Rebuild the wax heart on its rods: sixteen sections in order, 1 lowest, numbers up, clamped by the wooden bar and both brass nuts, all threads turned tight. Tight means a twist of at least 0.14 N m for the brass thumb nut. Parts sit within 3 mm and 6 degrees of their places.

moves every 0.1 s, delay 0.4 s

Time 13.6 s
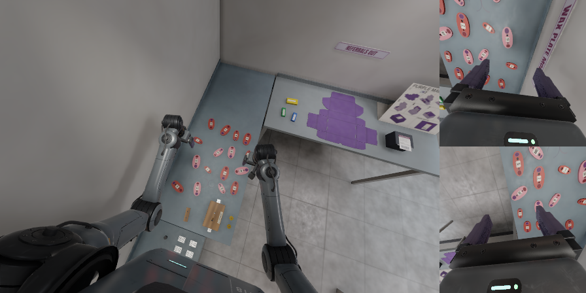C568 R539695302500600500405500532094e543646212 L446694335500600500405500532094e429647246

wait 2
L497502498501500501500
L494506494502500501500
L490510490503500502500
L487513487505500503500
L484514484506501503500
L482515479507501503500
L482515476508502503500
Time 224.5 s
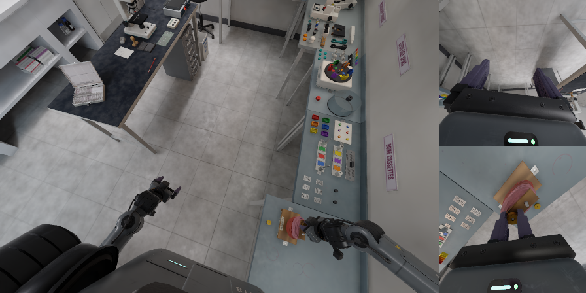C569 R595702229500600500412500452022e628583183 L433702278509590543414485549094e389623178

R499500501500557501500e500499502
R499500501500553501510
R499500501500533501507
hold
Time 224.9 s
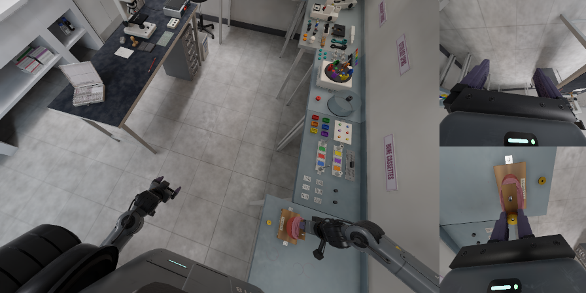C569 R595702229500600500406500535022e628583182 L433702278509590543414485549094e389623178

hold
hold
hold
R501500499500496500500
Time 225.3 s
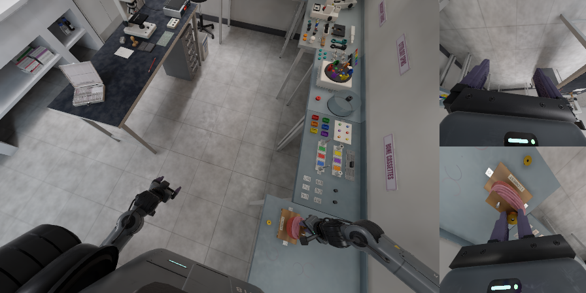C569 R595702230500600500444500583022e628584183 L433702278509590543414485549094e389623178

R500500499500477500500
R500500499500456500500
R500500500500446500500
R501500500500445500500
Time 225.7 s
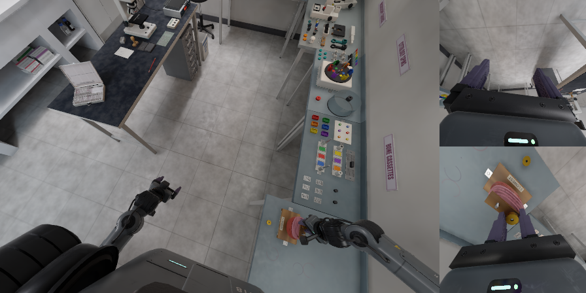C569 R595702230500600500443500582029e628584183 L433702278509590543414485549094e389623178

R500500500501445500500
R500501500501444500500e501497503
R500501500500444500500
R501500501500445499500
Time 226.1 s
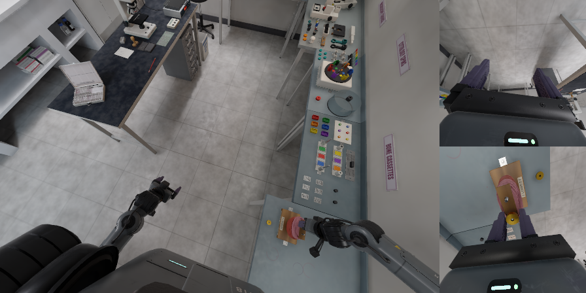C569 R595702230500600500405500531029e628584183 L433702278509590543414485549094e389623178

R500500500500445499500
R500500500500444500500
R500500500500444500500
R501500500501445500500
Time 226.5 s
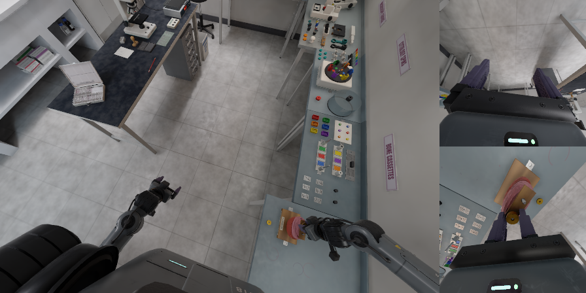C569 R595702230499600500414500449029e628583184 L433702278509590543414485549094e389623178

R500500501501444500500e501496503
R500500500500444500500
R500500501500445500500
R500500500500445500500
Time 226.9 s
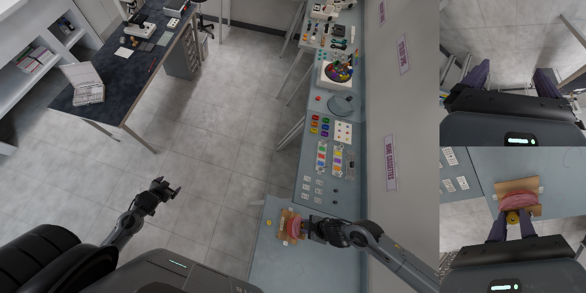C569 R595702230500600500481500402029e628583184 L433702278509590543414485549094e389623178

R499500500500444500500
R499500500501444500500
R500500500501445500500
R500500499500445500500e501496505
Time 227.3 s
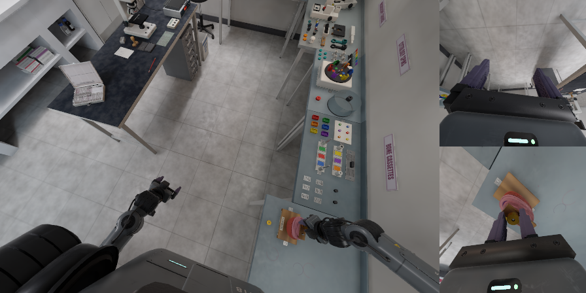C569 R595703230500600500561500420029e628582185 L433702278509590543414485549094e389623178

R500500500500444500500
R500500501501444500500
R500501499500445500500
R500501499500445500500
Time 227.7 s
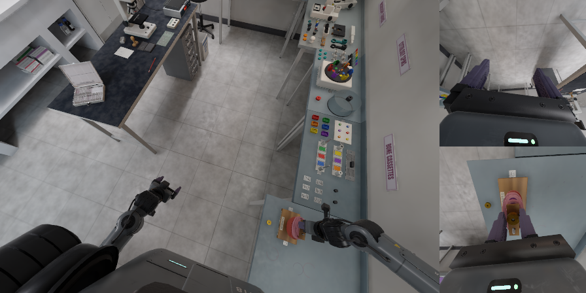C569 R595703230499600500598501482029e628582185 L433702278509590543414485549094e389623178

R500500501501444500500
R500500500501448500471
R500500500500468500500
R500500500500489500500
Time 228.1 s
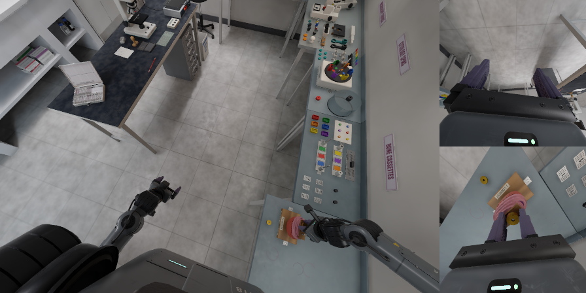C569 R595703230499600500572501570029e629581187 L433702278509590543414485549094e389623178

hold
hold
hold
hold
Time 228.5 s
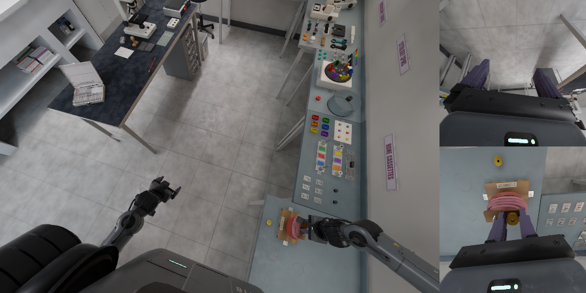C569 R595703230499600500519500598029e629580187 L433702278509590543414485549094e389623178

hold
R500500500500523500500
R500500500500547500500e500499501
R500500500500555500500
R500500500499555500500
R500500500499556500500
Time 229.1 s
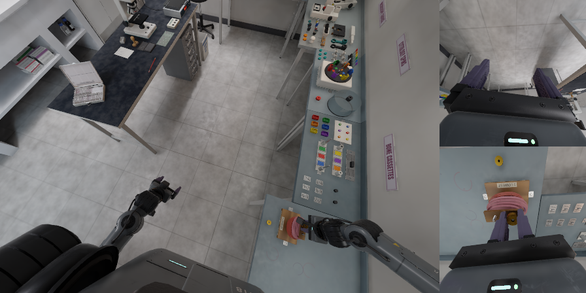C569 R595703230499600500523500597022e629580187 L433702278509590543414485549094e389623178

R500500500500556500500
R500500500500555500500
R499500500499556501500
R499500500499556501500
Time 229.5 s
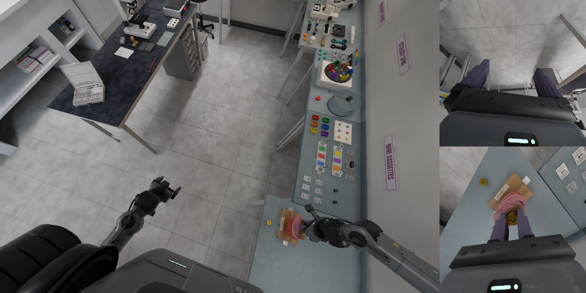C569 R595703230500600500582500558022e628581187 L433702278509590543414485549094e389623178

R499500500500555500500e500500501
R499500500500556500500
R499500500500556501500
R499500500500556501500
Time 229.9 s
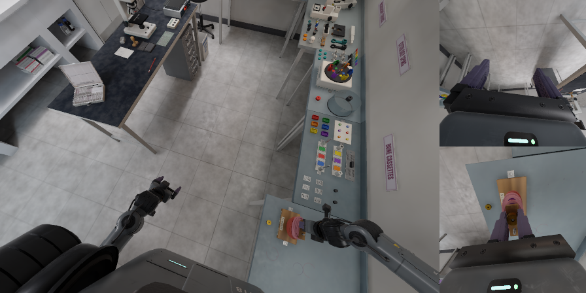C569 R595703230500600500594500466022e628582185 L433702278509590543414485549094e389623178

R498500500500556501500
R498500500500555501500
R498500500500555501500e500499502
R498500501500555501500
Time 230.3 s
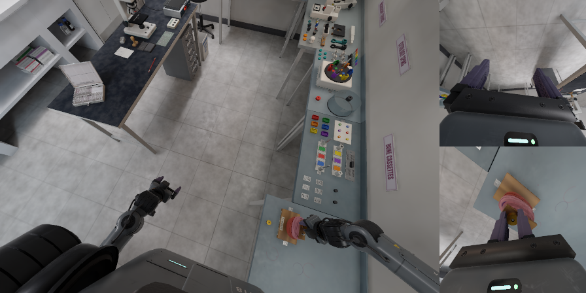C569 R596703230500600500537500407022e628582185 L433702278509590543414485549094e389623178

R498500501500555501500
R498500501500556501500
R499500501500556501500
R499500501500556501500
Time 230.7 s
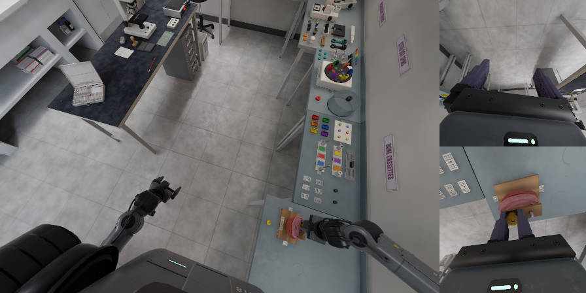C569 R596703229500600500455500410022e628583184 L433702278509590543414485549094e389623178

R499500501500556501500
R499500501500556501500
R499500501500555501500
R499500501500555501500e500499501
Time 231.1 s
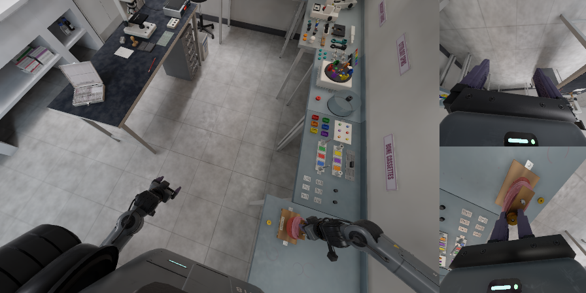C569 R595703229500600500403500474022e628583184 L433702278509590543414485549094e389623178

R500500501500552501510
R500500501500533500507
hold
R500500501
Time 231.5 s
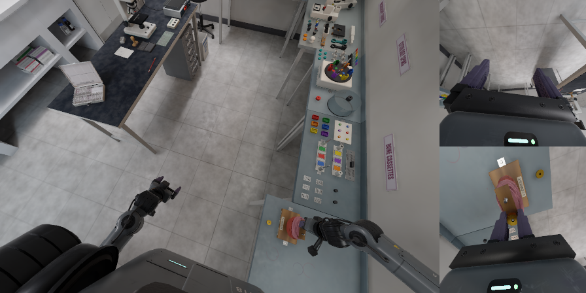C569 R595703229500600500416500555022e628584183 L433702278509590543414485549094e389623178

hold
hold
R500500500501496500500
R500500500501477500500
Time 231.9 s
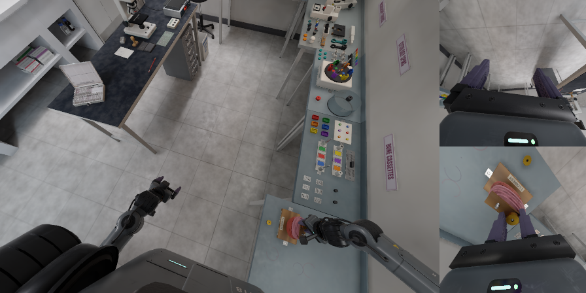C569 R595703230500600500444500583032e628584183 L433702278509590543414485549094e389623178

R500500499500456500500
R500500500500447500500
R500500500500445500500
R500500500500444500500
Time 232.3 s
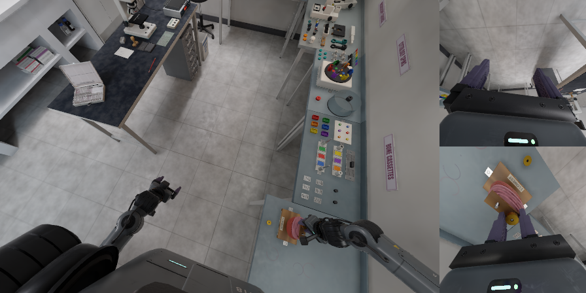C569 R595703230500600500442500581029e628584183 L433702278509590543414485549094e389623178

R500500500500444500500e501497504
R500500500500444500500
R500499501501444500500
R500500499500445500500
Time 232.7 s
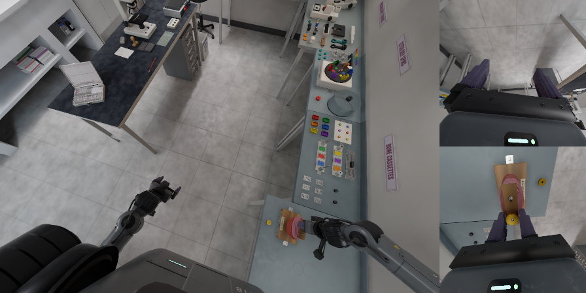C569 R595703230500600500401500511029e628584183 L433702278509590543414485549094e389623178

R500500499500445499500
R500500501501444500500
R500500500500444500500
R500500499500445500500e501497504
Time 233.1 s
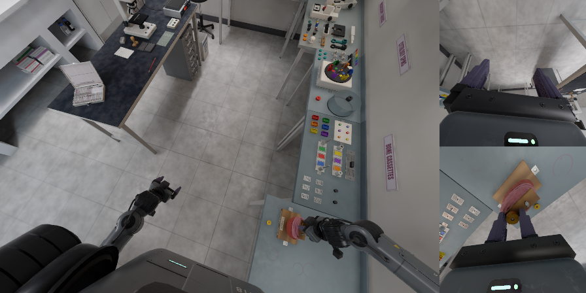C569 R595703230499600500427500432029e628583184 L433702278509590543414485549094e389623178

R499500500500445500500
R500499501501444500500
R500500500501444500500
R500500500500445500500
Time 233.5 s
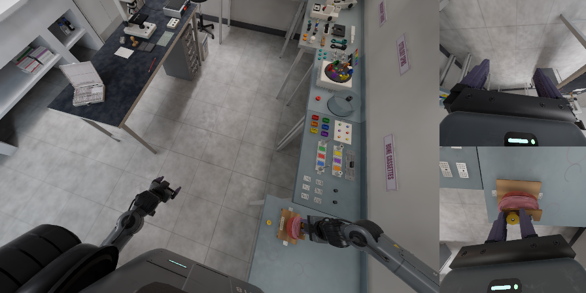C569 R595703230500600500502500400029e628583184 L433702278509590543414485549094e389623178

R500500500500445500500
R500500500501444500500e501496502
R500500500501444500500
R500500501500445500500
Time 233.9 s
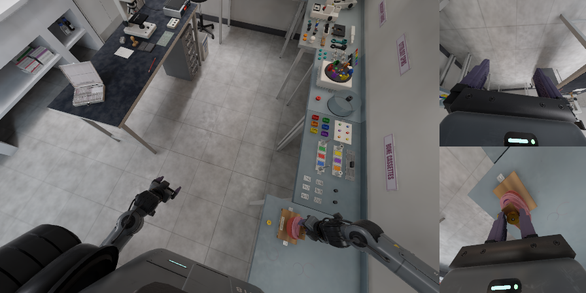C569 R595703230499600500576500435029e628582185 L433702278509590543414485549094e389623178

R500500500500444500500
R500500500501444500500
R500500499501445500500
R500500500500445499500e501497504
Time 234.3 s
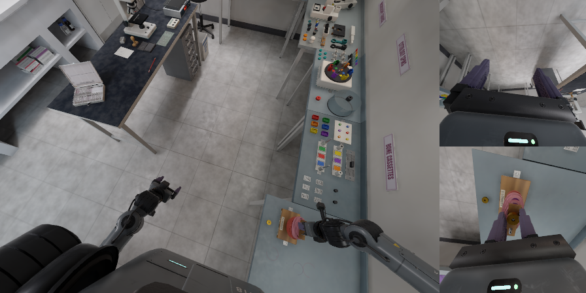C569 R595703230499600500599501514029e628581186 L433702278509590543414485549094e389623178

R500500500500448499471
R500500501500468500500
R500500499500489501500
hold
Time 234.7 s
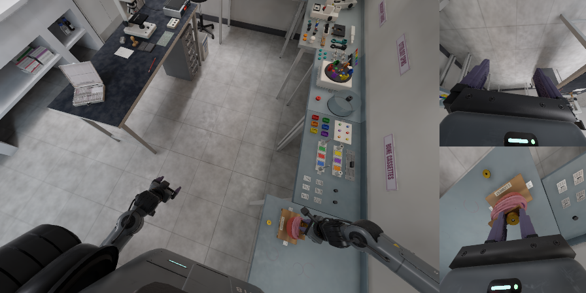C569 R595703230500600500556500583029e628581186 L433702278509590543414485549094e389623178

R501499500500500500500
hold
hold
hold
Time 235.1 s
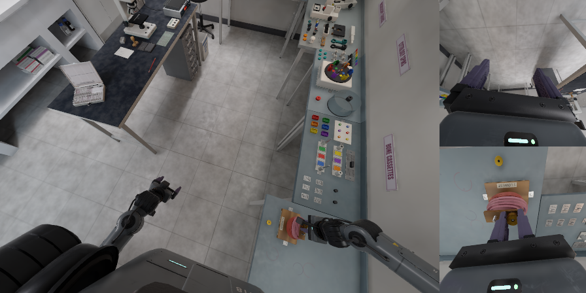C569 R595703230499600500519500598022e629580187 L433703278509590543414485549094e390623178

hold
R501499500500523500500
R501499500500547500500
R501500500500555500500
R500500500499555500500e500501502
R500499500499556500500
R500499499500556500500
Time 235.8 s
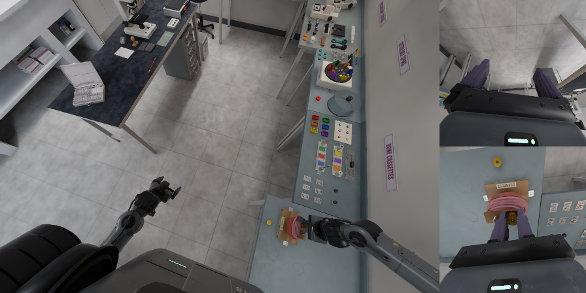C569 R595703230499600500533500595022e629581187 L433702278509590543414485549094e390623178

R500499499500556500500
R499500499499555501500
R499500499499555501500
R499500499500556501500e500499500
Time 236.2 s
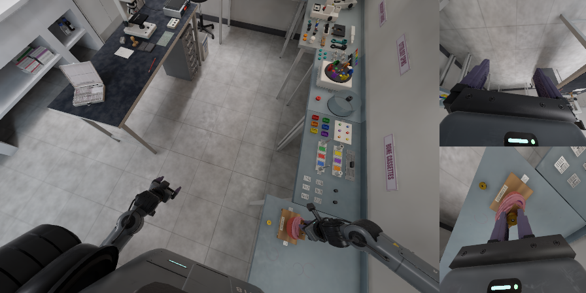C569 R595703230500600500592500539022e628581187 L433702278509590543414485549094e389623178

R499499499500556501500
R498499499499555501500
R498499500500555501500
R498500500500556501500
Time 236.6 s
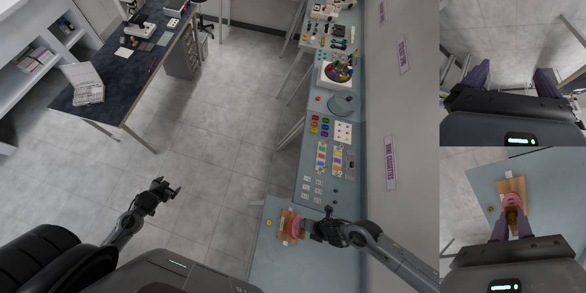C569 R595703230500600500594500467022e628582185 L433702278509590543414485549094e389623178

R498500500500556501500
R498500500500555501500
R498499501500555501500
R498499501500556501500e500499501
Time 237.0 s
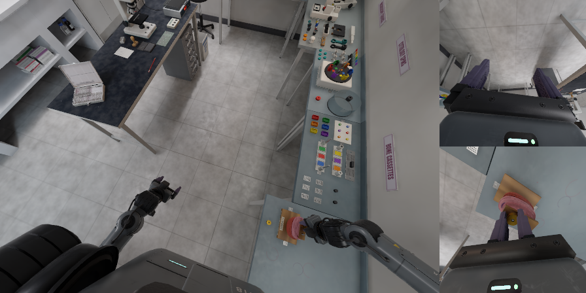C569 R596703230500600500528500404022e628582185 L433702278509590543414485549094e389623178

R498499501500556501500
R498499501500556501500
R498500502500555501500
R499500502500555501500
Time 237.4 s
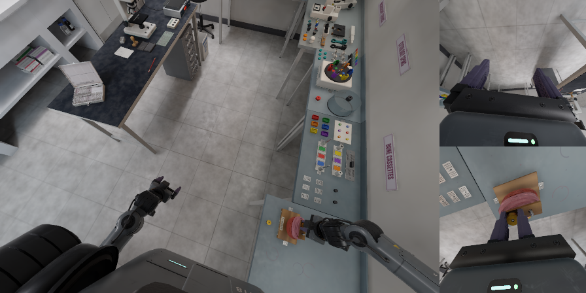C569 R596703229500600500446500416022e628583184 L433702278509590543414485549094e389623178

R499499502501556501500
R499499502501556501500
R499499502500556501500e500500500
R500499502500552501510
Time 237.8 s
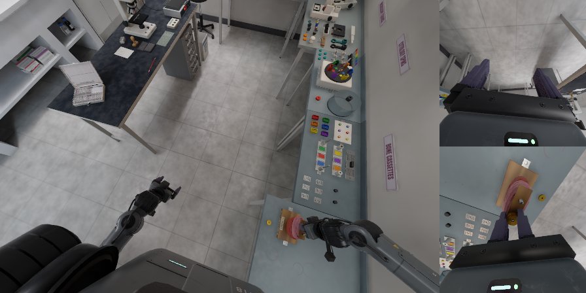C569 R595703229500600500401500484022e628584184 L433702278509590543414485549094e389623178

R500499502501532500507
R500499501501512500500
hold
R500500499500496500500
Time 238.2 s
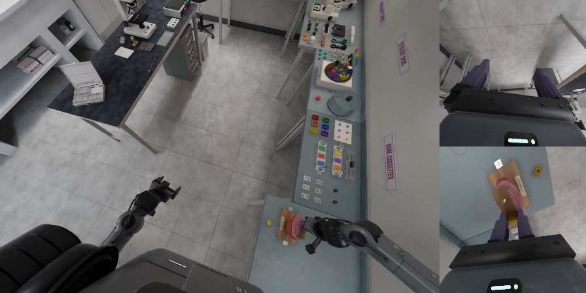C569 R595703229500600500423500564022e628584183 L433702278509590543414485549094e389623178

R500501500500476500500
R500500500500455500500
R500500500500446500500
R500500500500445500500e501497504
